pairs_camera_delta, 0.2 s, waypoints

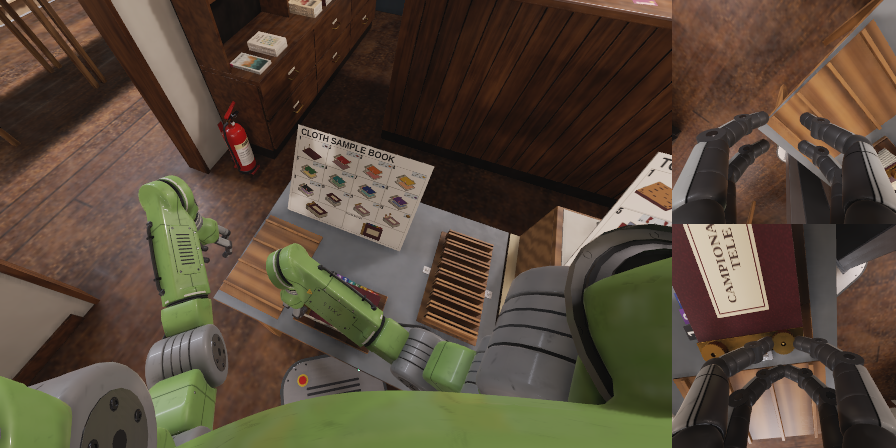R -92 211 780, 0 50 87, -53 73 -42, 19, tips 19 -18 146, 18 17 146, -18 5 145, -18 -5 145. L -335 74 772, -1 49 87, 95 -27 16, 34, tips 18 25 147, 18 -25 147, -18 -25 147, -18 25 146. Base. Head -10 60. Camera 1654, 0 -50 -87

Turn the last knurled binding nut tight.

R: position x=+0 y=-2 z=+0 rotation rx=-0.1 ry=+2.8 rz=+4.7 grip=-15 thumb thumb_x=+0 thumb_y=+23 thumb_z=-11 index index_x=+0 index_y=-34 index_z=-19 middle middle_x=+0 middle_y=-30 middle_z=-20 ring ring_x=+0 ring_y=+29 ring_z=-19 | L: position x=+0 y=+0 z=+0 grip=+1 thumb thumb_x=+0 thumb_y=+0 thumb_z=+0 index index_x=+0 index_y=+0 index_z=+0 middle middle_x=+0 middle_y=+0 middle_z=+0 ring ring_x=+0 ring_y=+0 ring_z=+0 | base forward=+0 left=+0 turn_left=+0.0
